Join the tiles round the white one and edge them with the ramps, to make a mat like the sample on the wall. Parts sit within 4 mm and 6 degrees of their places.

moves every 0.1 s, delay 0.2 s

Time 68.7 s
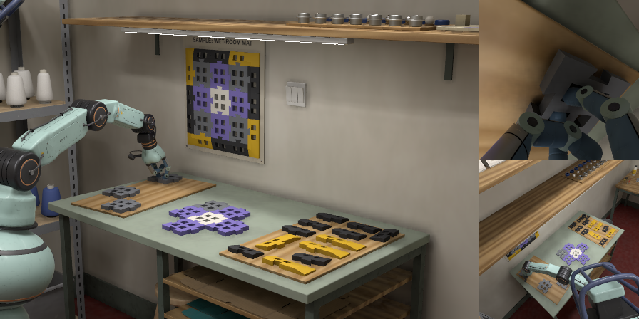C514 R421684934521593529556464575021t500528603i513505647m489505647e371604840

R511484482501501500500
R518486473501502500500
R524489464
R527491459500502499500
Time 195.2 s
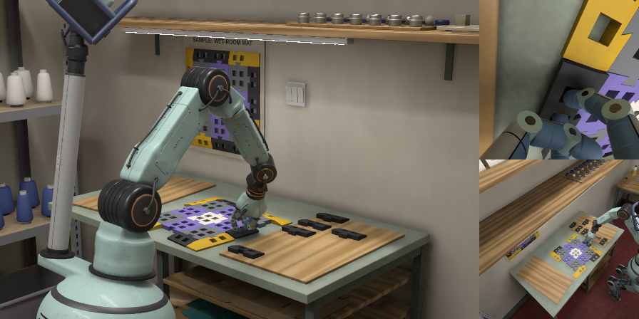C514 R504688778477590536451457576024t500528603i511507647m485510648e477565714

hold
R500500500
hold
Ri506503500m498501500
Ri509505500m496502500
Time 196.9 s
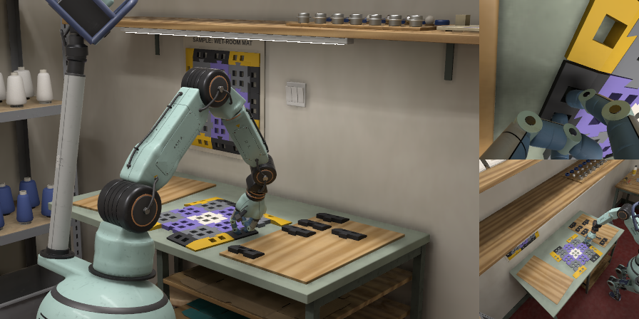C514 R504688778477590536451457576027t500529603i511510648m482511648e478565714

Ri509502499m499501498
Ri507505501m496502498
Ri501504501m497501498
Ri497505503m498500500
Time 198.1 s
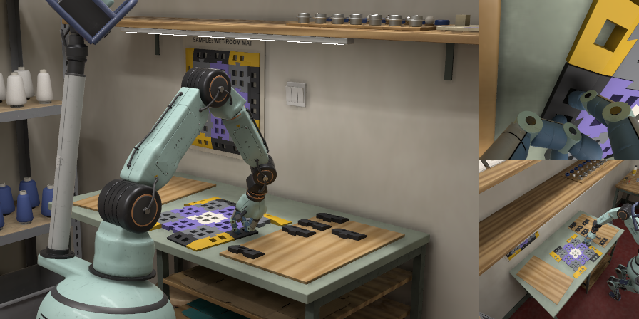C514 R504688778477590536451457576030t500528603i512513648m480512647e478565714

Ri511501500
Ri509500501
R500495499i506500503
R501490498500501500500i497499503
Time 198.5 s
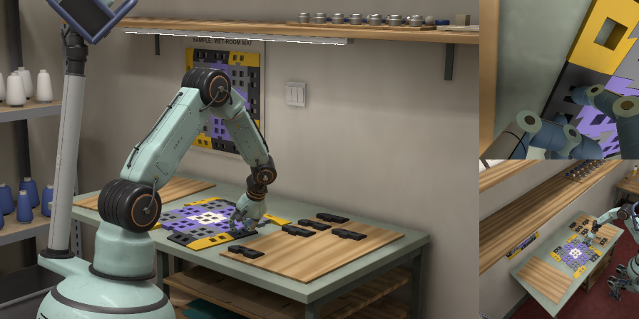C514 R504688778477590536451457576034t500529603i521512647m480511647e478565714

R503485499499502500500i490498501
R507481502499505500500i492499500
R515480505499511499500i498499498
R523481507499518499500i503500498
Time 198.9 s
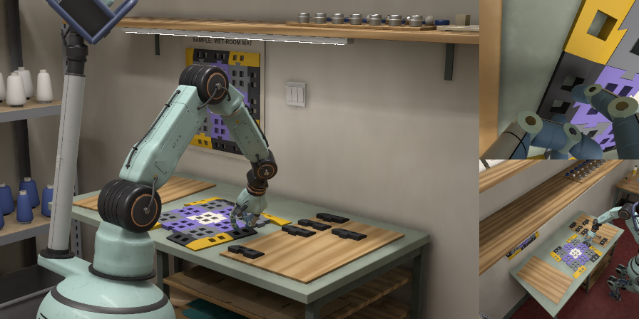C514 R506682778479591536454458578031t500529603i516511649m480511647e475562712

R532482511498524499500i504500498
R539484513498528499500
R543488515498530500500
R543492515498530500500
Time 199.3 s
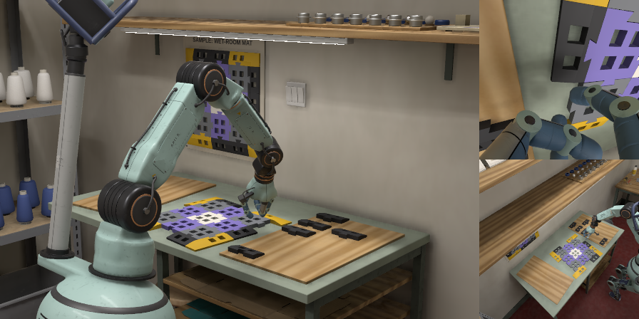C514 R520674782493592538483461590033t500528603i519511647m480511647e475561711

R544495516497530500500
R544497516497530500500
R544501516498530500500
R543504515498529500500
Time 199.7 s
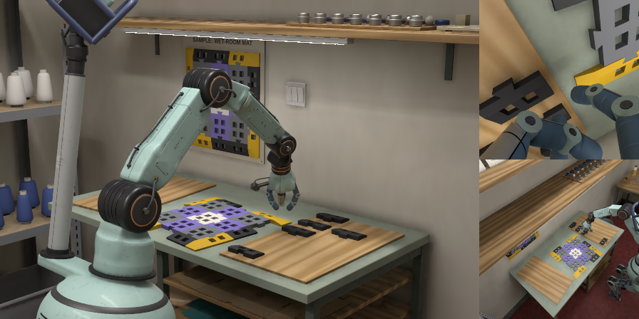C514 R539671788509594533525466591033t500529603i519511647m480511647e480567715

R536507513498525500500
R528509510499520500500
R519509507500515500500
R510508504500510500500
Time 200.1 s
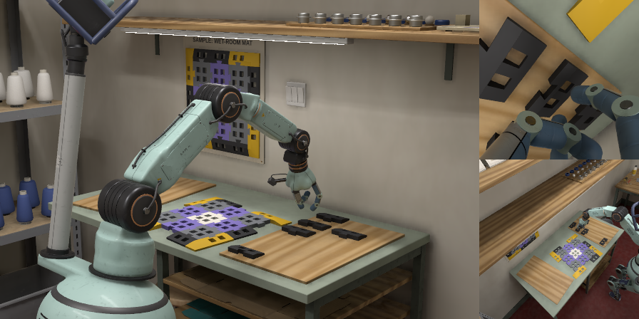C514 R556674794519595525557469576033t500528603i519511647m480511647e487579722

R504505502
hold
hold
hold
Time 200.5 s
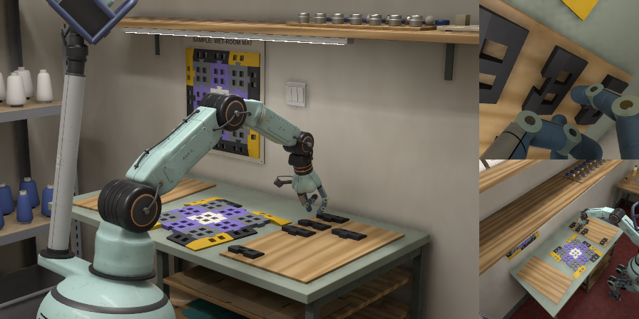C514 R559676795521595523564469571033t500529603i519511647m480511647e488583724

Ri497498500m503498500
hold
hold
hold
hold
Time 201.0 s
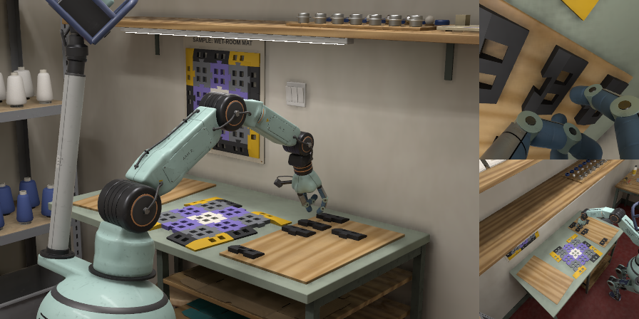C514 R559676795521595523564469571029t500529603i517510647m483510647e488583724

hold
hold
hold
hold
R501506499500501500500
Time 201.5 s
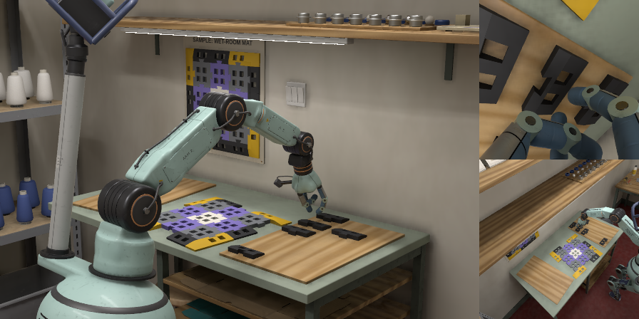C514 R559676795521595523563469571028t500528603i516509647m483509646e488583724

R502512498
R503513498500501500500
R502511499500502501500
R501510499
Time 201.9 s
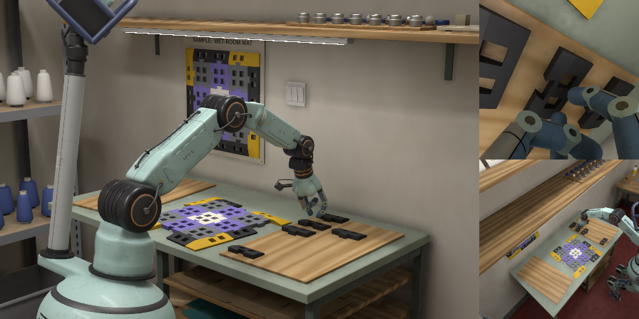C514 R559680794521595523564469570029t500529603i516509647m483509646e489584724

R500511500500500500500
R500510500
R500507500
R500503500
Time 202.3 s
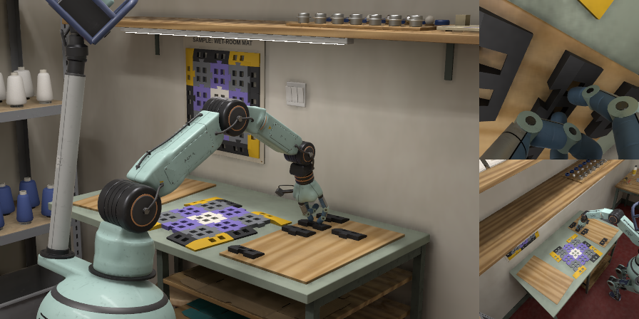C514 R560685794521595522565469569029t500528603i516509647m483509646e490587725

R500501500
hold
hold
Ri495497500m505497500
hold
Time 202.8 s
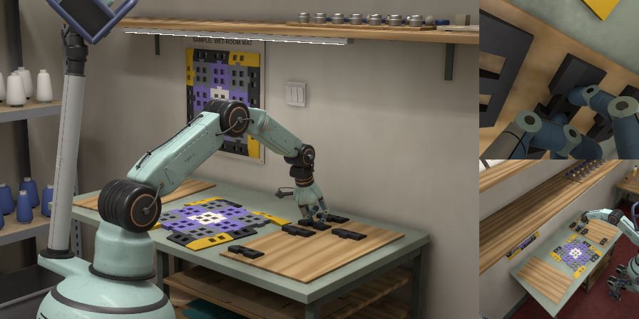C514 R560686794521595523565469569028t500528603i516509647m483509646e490587725

Ri496498500
Ri495498499m505498500
Ri493498498m508498499
Ri491497497m510497498
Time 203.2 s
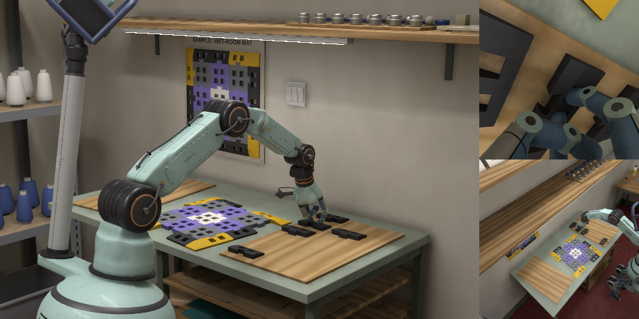C514 R560685794521595523565469569024t500529603i514507648m486507648e490587725

Ri489497496m511497496
Ri487497495m512497494
Ri485497493m511499494
hold
hold
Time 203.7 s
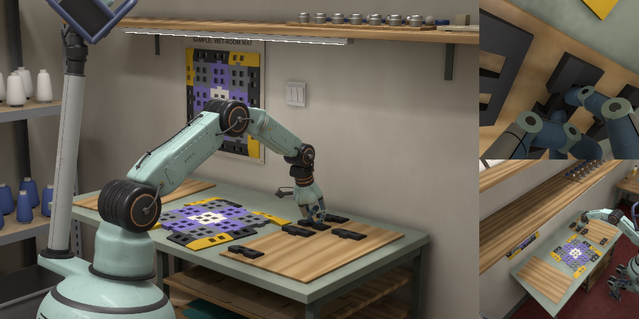C514 R560685794521595523565469569023t500528603i514506648m487506648e490587725

hold
R500496500
R500491500
R499485502
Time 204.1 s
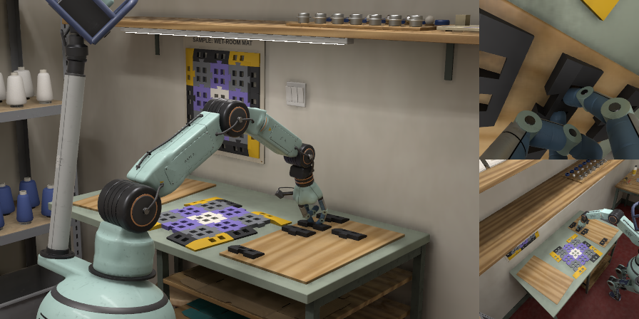C514 R560685794521595523565469569023t500528603i513506647m486507647e490587725

R495481504
R487481510500501500500
R479483517
R471485525499502500500
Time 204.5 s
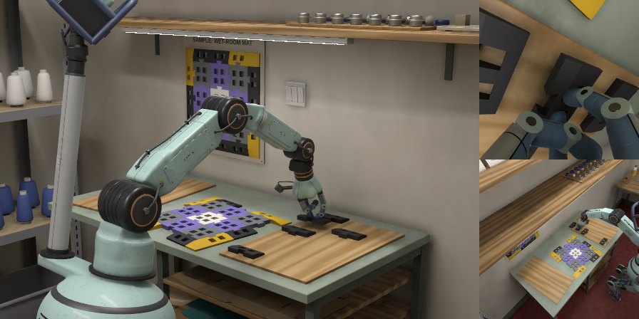C514 R558679795521595523565469569023t500529603i513506647m486507647e487583725

R464488529
R462491532500502500500
R461494532500503501500
R461497532
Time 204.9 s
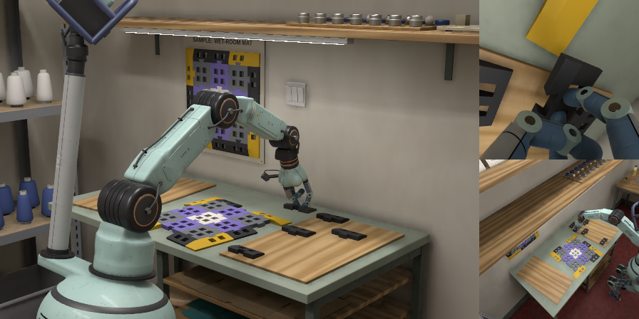C514 R544673806522595521567470568022t500528603i513506647m486507647e480581730

R461499532500502501500
R462502532500502500500
R462504532500502500500
R461507532500502501500
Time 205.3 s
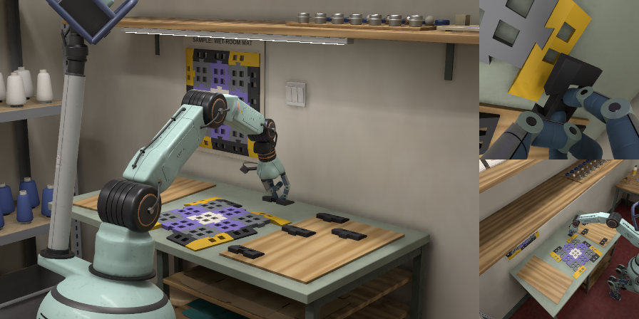C514 R527672820521596520570471565023t500529603i513506647m486507647e472584737

R462510530500502501500
R469511525
R476511520501501500500
R484510513
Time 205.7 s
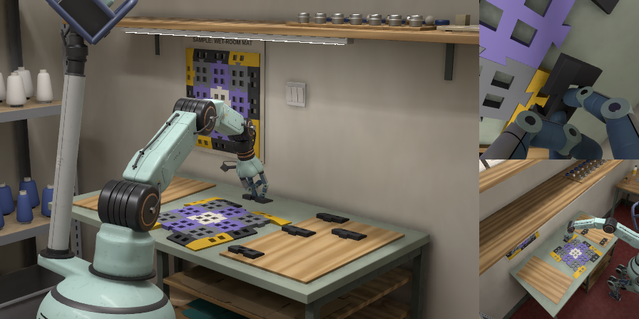C514 R511675834521596519572472563022t500528603i513506647m486507647e465592745

R491509508500501500500
hold
R499501501
hold
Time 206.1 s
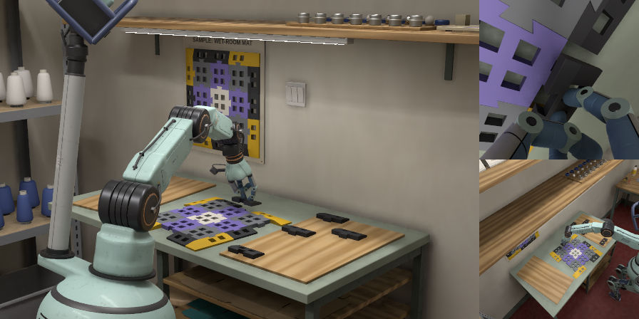C514 R504679839522596518573471562023t500529603i513506647m486507647e463597748

hold
R502505503502502499500
R502509506503504499500
R501508505502504499500
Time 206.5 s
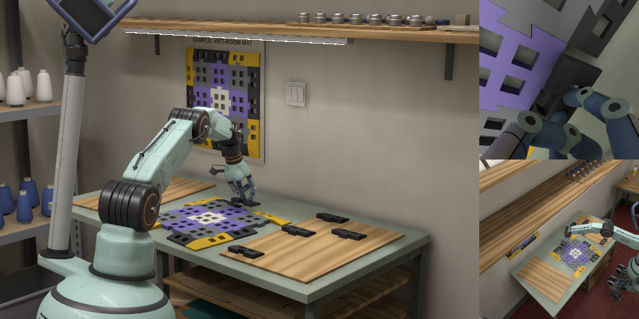C514 R505680840523595519574470561022t500528603i513506647m486507647e463597748

R501505503
R501504502501501499500
R500506500
R500508500
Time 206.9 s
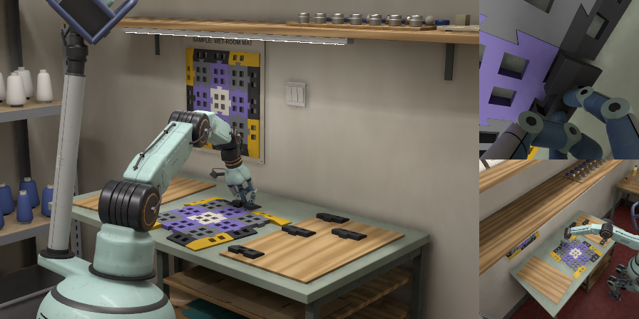C514 R505683841525595520576468557023t500529603i513506647m486507647e463600749

R500507500
R500506500
R500506500
R500505500
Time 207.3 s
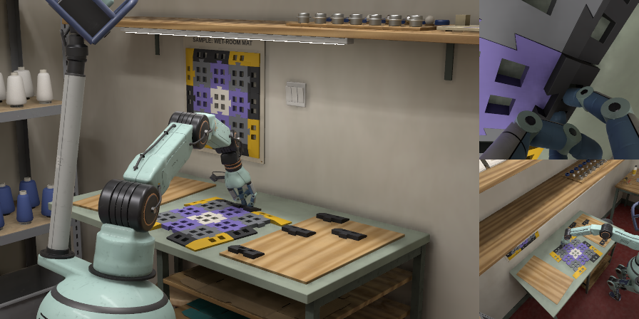C514 R505686841525595520576468557022t500528603i513506647m487506647e463601749

R500504500
hold
hold
hold
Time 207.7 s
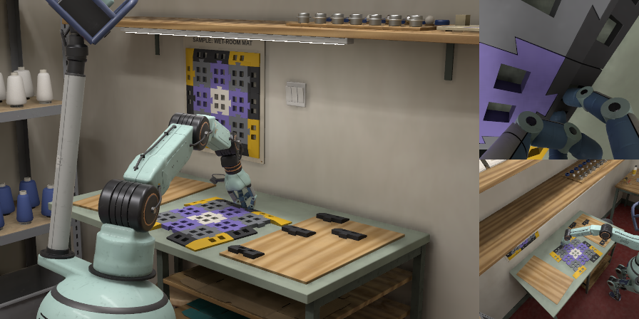C514 R505688841525595521576468557022t500529603i513506647m486506647e463602750

hold
Ri506504500m496502500
Ri509505500m493504500
Ri508505499m491505500
Ri506504500m494504500
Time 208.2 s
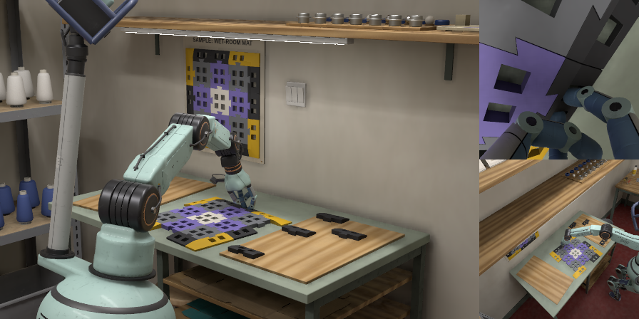C514 R505688841525595521576468557027t500528603i516508647m484508647e463602750

Ri501501500m500501500
Ri498500501m503499500
Ri497499501m505498500
Rm503499500
Ri499500500m501500500
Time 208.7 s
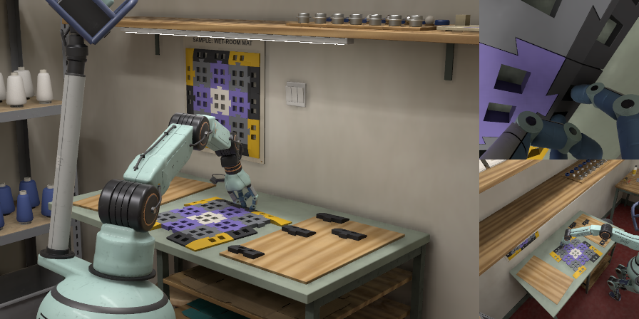C514 R505688841525595521576468557033t500529603i520511647m481510647e463602750

Rm499501500
hold
hold
R501495499
R502490498
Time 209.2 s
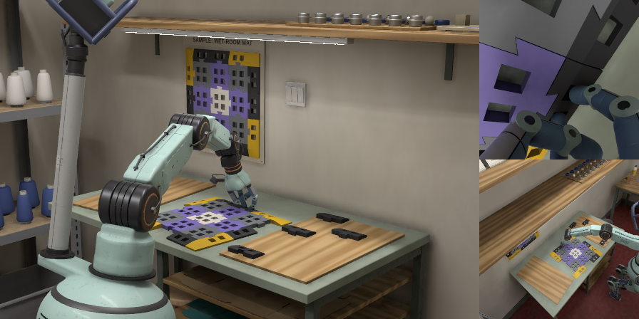C514 R505688841525595521576468557031t500528603i518510647m482510647e463602750

R504485498
R508483497
R517481493501498499500
R527482488501497499500
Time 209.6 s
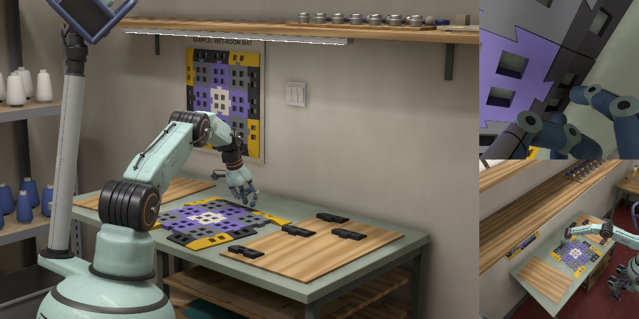C514 R507682840525595521576468557031t500529603i518510647m482510647e464598748

R537485484501497498500
R544487482501496498500
R548489480501496498500
R549492479502496497500
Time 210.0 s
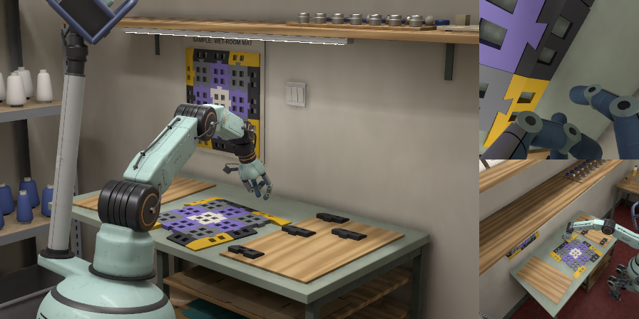C514 R523675834526594524572465560031t500528603i518510647m482510647e470593743

R549495479502496497500
R548496480502496498500
R548499480502496498500
R550501480501496497500
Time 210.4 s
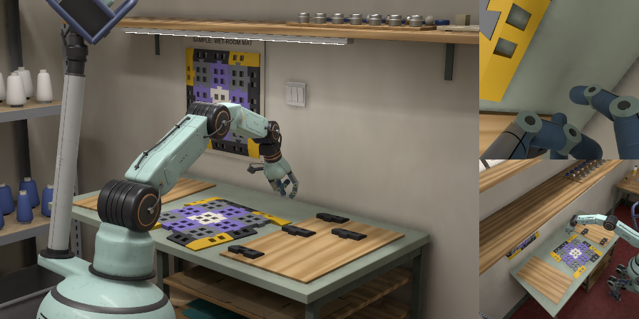C514 R544672825528592528566461564031t500529603i518510647m482510647e480592737

R549503480501496497500
R547505480502496498500
R540507483502497498500
R532508487502498498500
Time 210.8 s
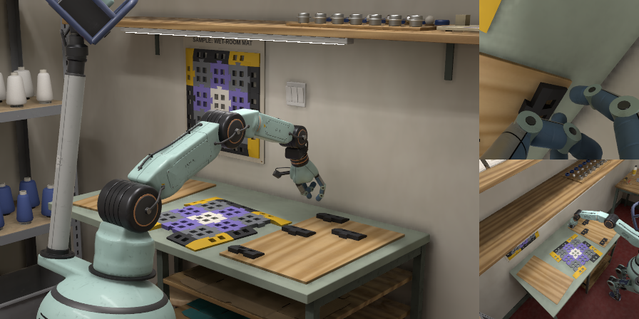C514 R566673816529590532561457567031t500528603i518510647m482510647e490599732

R522508491501498499500
R513507495
R505504498500499499500
hold
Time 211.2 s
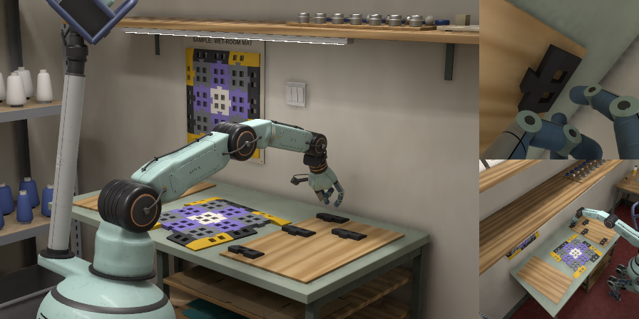C514 R576676812529589534558455568031t500529603i518510647m482510647e496606730

R500500500
hold
R500501500
R500506500500501500500
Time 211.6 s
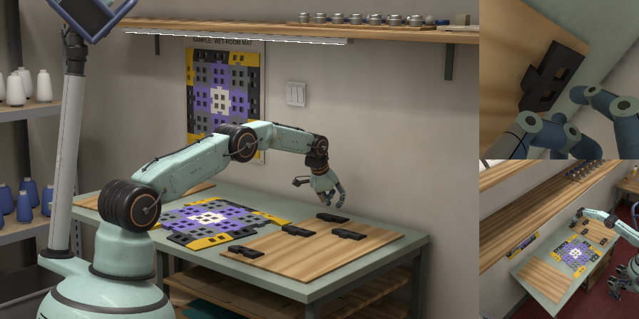C514 R576677811529589535557455568031t500529603i518510647m482510647e496606730

R501512500
R501514500500501500500
R501512500
R500511500500501500500
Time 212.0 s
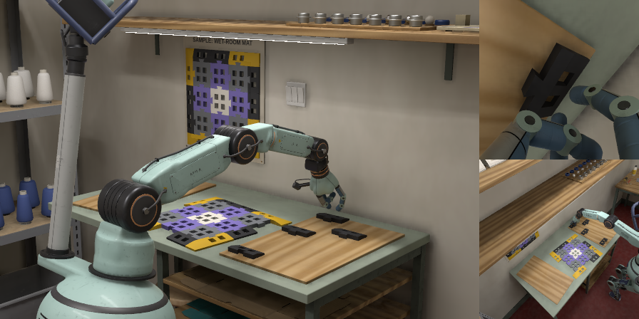C514 R577681811530589534558455567031t500528603i518510647m482510647e496608731

R500511500
R500510500
R500507500
R500504500
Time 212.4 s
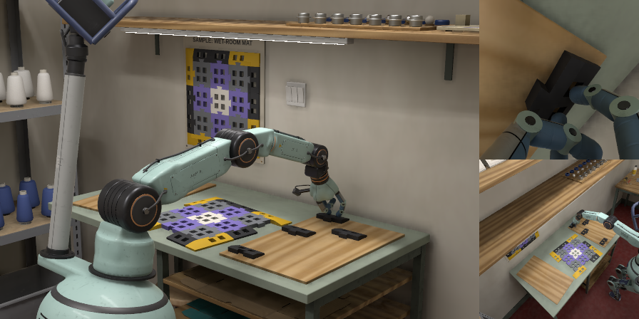C514 R577685811530589534559455567031t500529603i518510647m482510647e497610731

hold
hold
hold
Ri493496500m506496500
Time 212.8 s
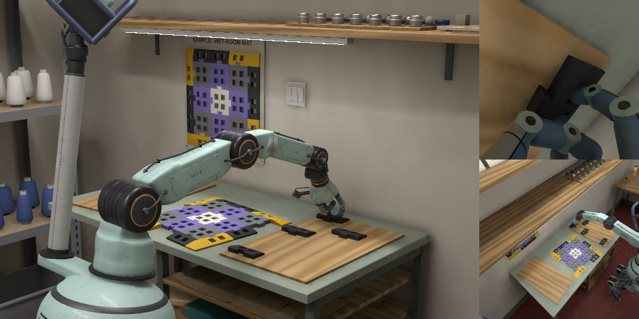C514 R577687811530589534559455567031t500528603i518510647m482510647e497611731

hold
hold
Ri495498499m504498499
Ri493497497m507498498
Ri491496495m510497496
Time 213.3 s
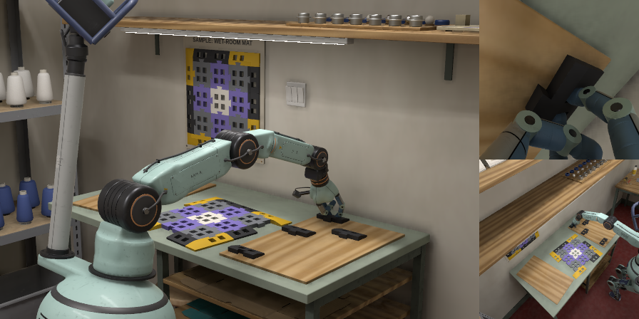C514 R577686811530589534559455567025t500529603i514508648m485507648e497611731

Ri489496494m512497496
Ri488496493m513497494
Ri487497493m515497493
Ri485498492m516497492
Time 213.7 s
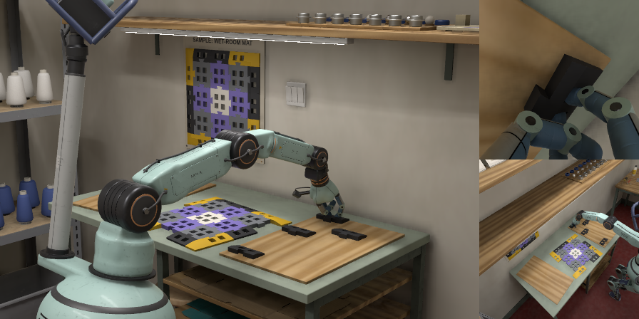C514 R577686811530589534559455567023t500529603i514506647m487507647e497611731

hold
hold
hold
R500495500
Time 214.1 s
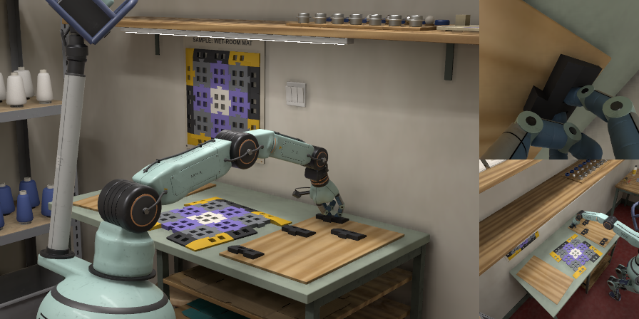C514 R577686811530589534559455567022t500528603i514505646m487506647e497611731

R500490501
R497485501
R491483502500498500500
R480483505500494500500
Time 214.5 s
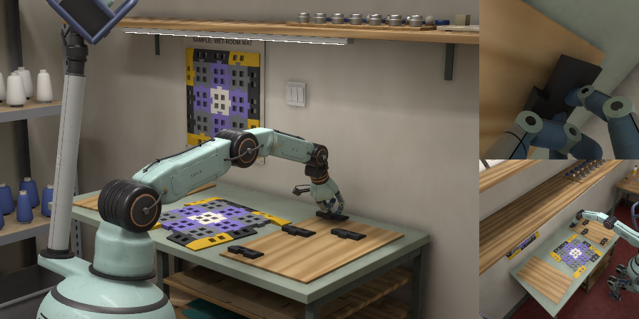C514 R576683812530589534559455567022t500528603i514505646m487506647e496608731

R469486507500490500500
R460489510500487500500
R454491511500485501500
R450492513500484501500
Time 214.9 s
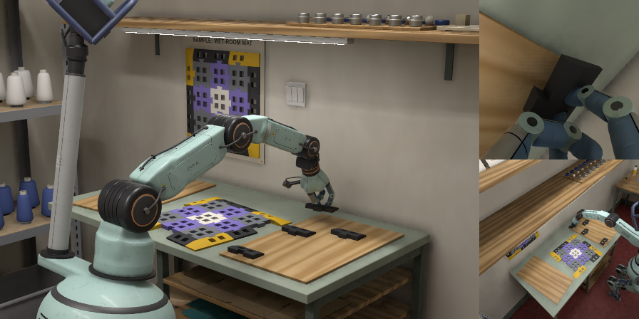C514 R564677815525589538549454574022t500529603i514505646m487506647e490595730

R450493513499484500500
R449495513499484500500
R449496513500484501500
R450497512500484501500
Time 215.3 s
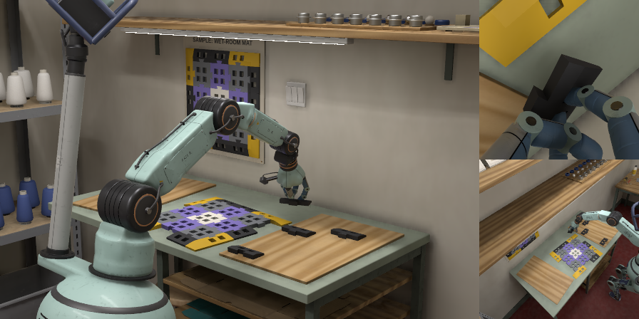C514 R541674821516589542530455584022t500529603i514505646m487506647e482584730

R450498512499484501500
R450499513499484501500
R450500514500484500500
R449500514500484500500
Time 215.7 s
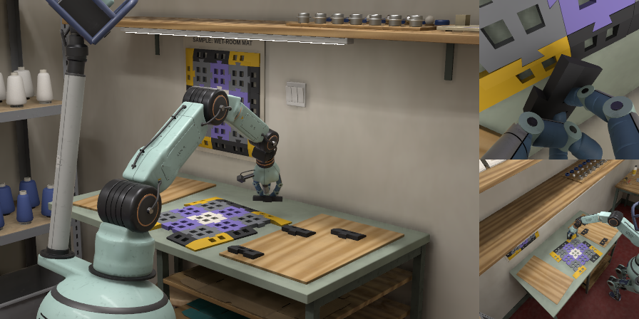C514 R519673827504590544509455589022t500528603i514505646m487506647e474579732

R449500513499484501500
R450501513499484501500
R451502513500485500500
R451503513500485500500
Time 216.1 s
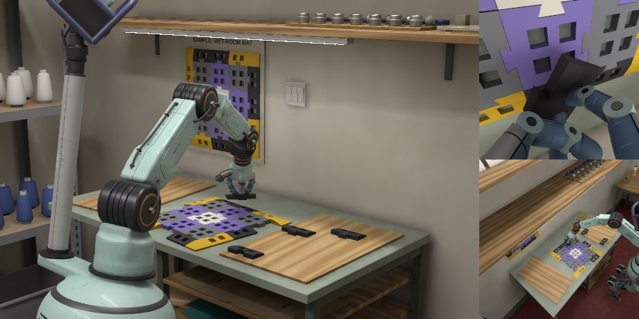C514 R496673833493590544487456589022t500529603i514505646m487506647e467577734

R450504514500484501500
R451505514500484501500
R451505513500484500500
R450506514500484500500
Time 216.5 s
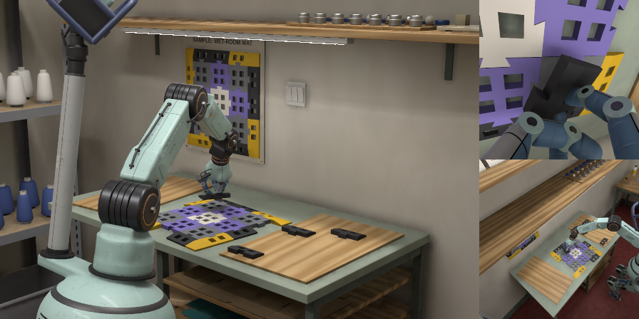C514 R474675839483590541466456583022t500528603i514505646m487506647e461579739

R452508513500485500500
R459509512500487500500
R468508509500489501500
R479507506500492501500
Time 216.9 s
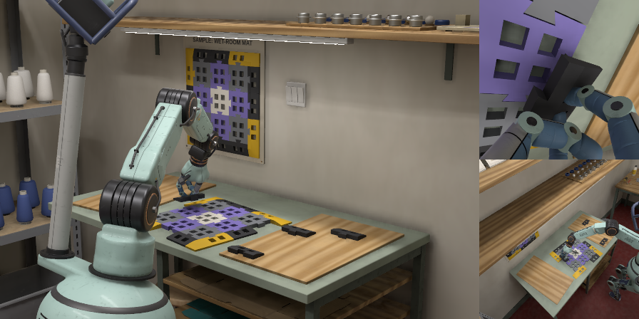C514 R453678844475590536448457574022t500529603i514505646m487506647e453584744

R488506503500495500500
R494504501
R498501500
hold
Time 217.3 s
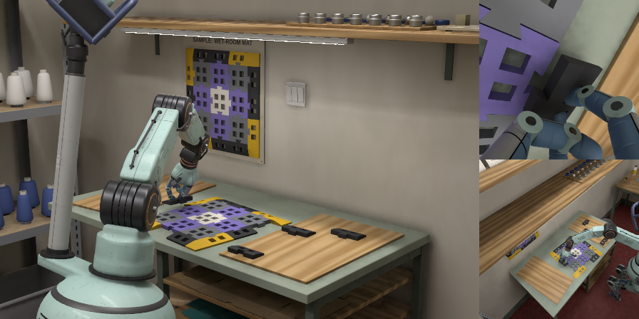C514 R446681846472590533442457569022t500528603i514505646m487506647e451587747

hold
R500503501502503501500
R499507501504505501500
R499506500503504501500
R499504500502503501500
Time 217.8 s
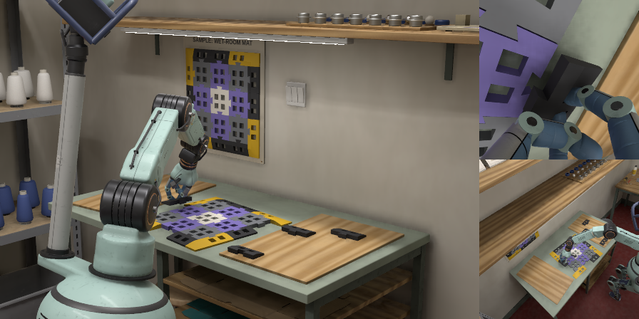C514 R446682846472589536445455570022t500529603i514505646m487506647e451587746

R500505500
R500506499
R500507500
R500507500
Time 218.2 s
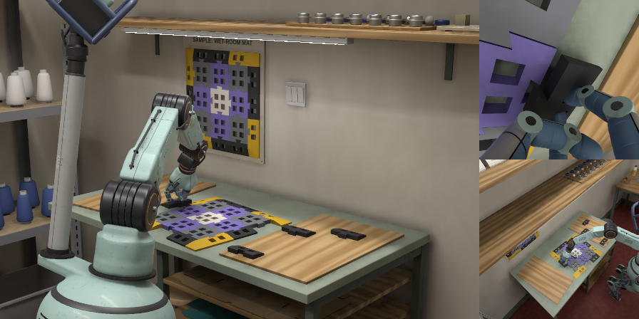C514 R445684846473588539448452571022t500528603i514505646m487506647e451587746

R500506500
R500505500
R500505500
R500504500
